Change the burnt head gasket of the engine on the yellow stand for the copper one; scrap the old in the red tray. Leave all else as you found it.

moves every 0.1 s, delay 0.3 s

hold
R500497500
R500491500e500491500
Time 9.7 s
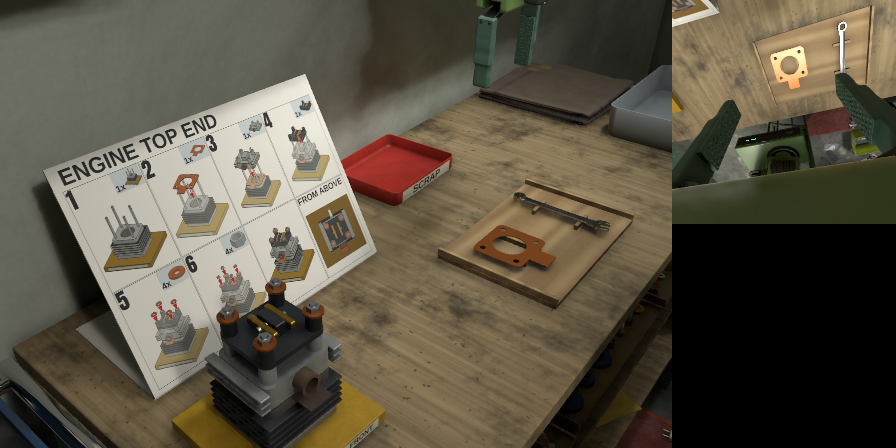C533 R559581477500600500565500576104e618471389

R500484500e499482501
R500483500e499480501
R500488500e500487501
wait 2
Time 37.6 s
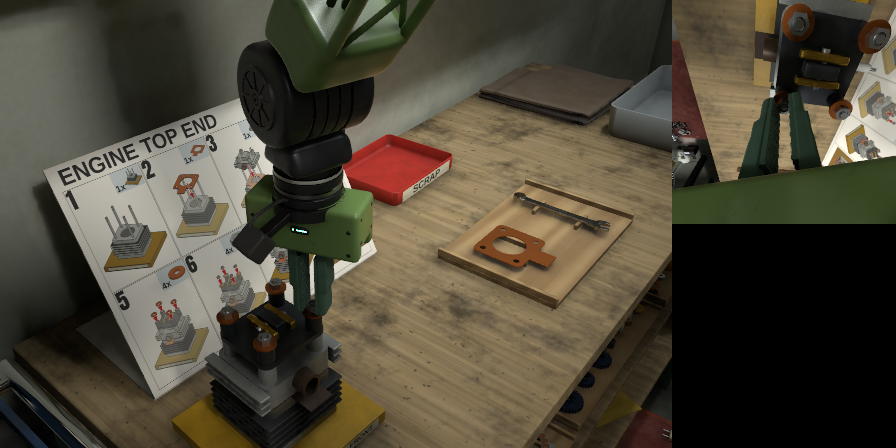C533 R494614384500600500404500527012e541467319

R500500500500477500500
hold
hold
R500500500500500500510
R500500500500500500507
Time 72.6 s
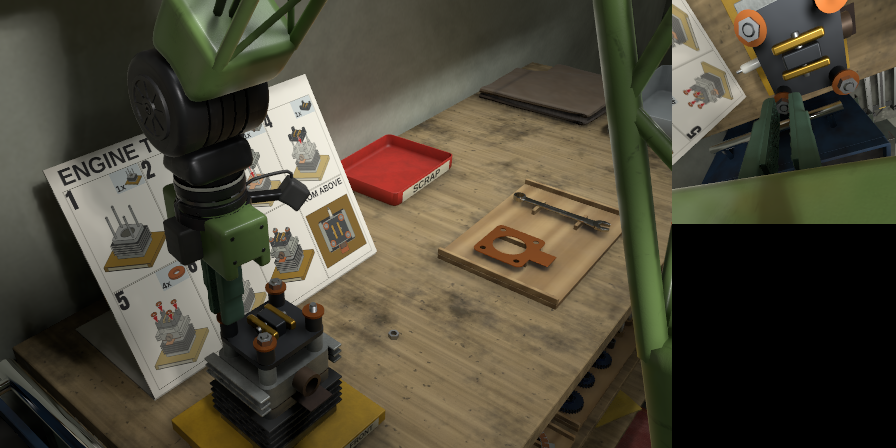C533 R473614383500600500570500429012e529470323

R500499500500460500500
R500499500500460500500
R500499500500460500500
R500499500500460500500
R500499500500460500500
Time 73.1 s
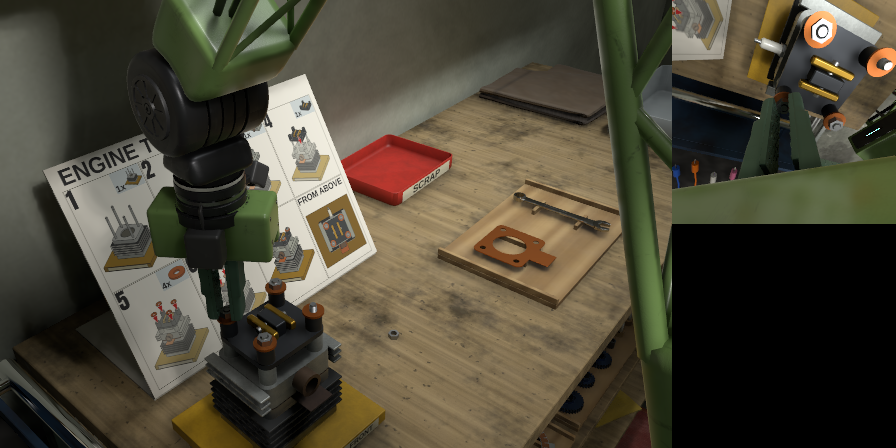C533 R473614383500600500600500498012e529470323

R500499500500460500500
R500499500500460500500
R500499500500459500500
R500499500500459500500
R500499500500460500500
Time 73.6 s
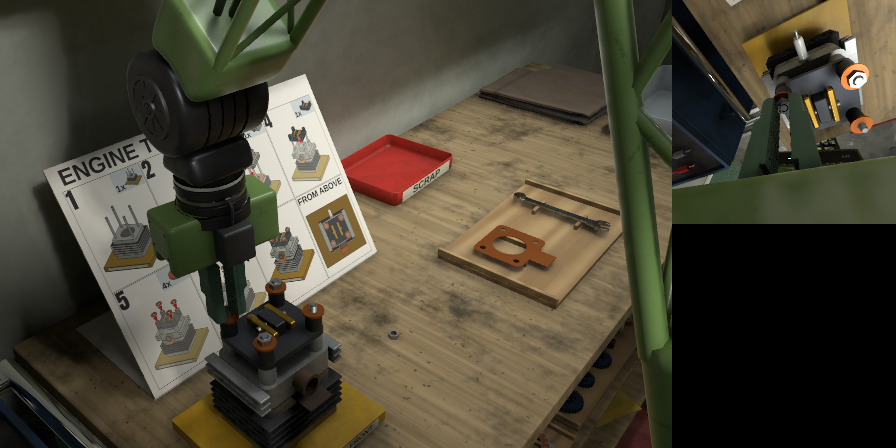C533 R473614383500600500574500568012e529470323

R500499500500460500500
R500499500500460500500
R500499500500460500500
R500499500500460500500
R500499500500460500500
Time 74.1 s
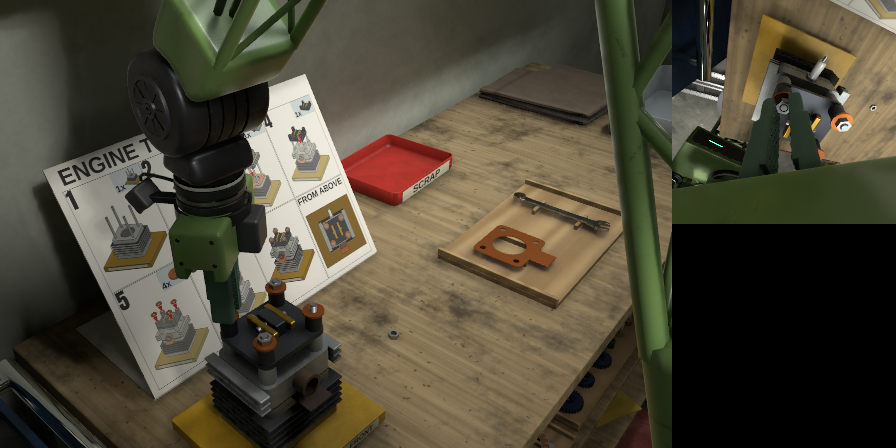C533 R473614383500600500506500600012e529470323

R500499500500460500500
R500499500500459500500
R500499500500459500500
R500499500500460500500
R500499500500460500500
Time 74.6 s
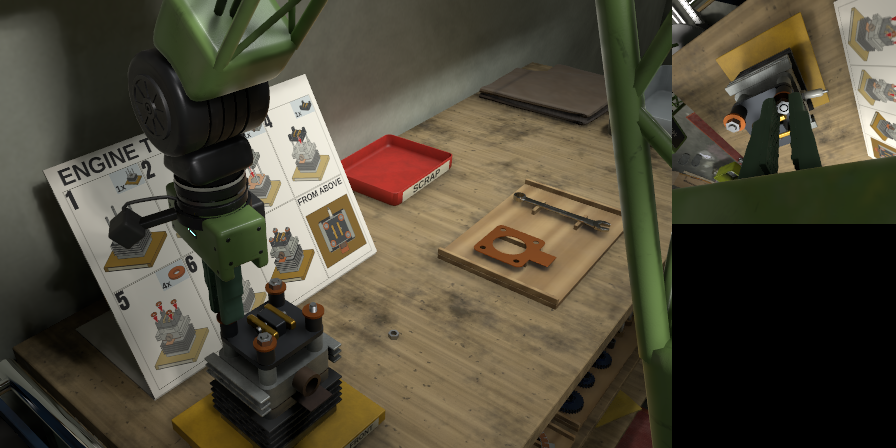C533 R473614383500600500435500576012e529470323

R500499500500460500500
R500499500500460500500
R500499500500460500500
R500499500500461500500
R500499500500467500500
